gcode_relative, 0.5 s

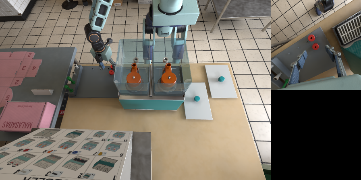R 355 -388 83, 1 1 -100, 28 96 1, 78. Base. Camera 827 -144 780, -41 -8 -91, -4 100 -7

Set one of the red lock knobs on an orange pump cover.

G91 G1 X-2.9 Y0.6 Z-19.6 A0.0 B0.0 C0.5 S52.2
